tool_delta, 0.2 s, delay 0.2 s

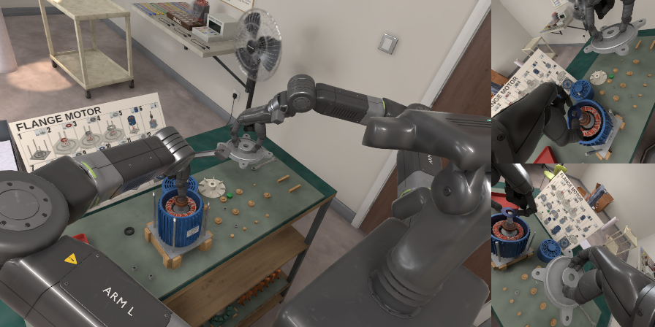R 93 533 745, 0 100 0, -91 0 41, 37, tips 16 21 124, 24 72 125, 6 73 125, -10 43 56, -22 42 51. L -61 572 587, 10 99 2, 18 0 -98, 16, tips 17 -24 107, 17 -67 108, 7 -44 65, -10 -41 57, -21 -40 52. Base. Camera 1664, 11 62 77, 99 -17 0

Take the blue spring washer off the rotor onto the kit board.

R500500499500500500485t502520495i499491498m500490497r500500500l500500500 L500500493500500500485t500495497i501508497m500499498r499499499l500498498 B500500500
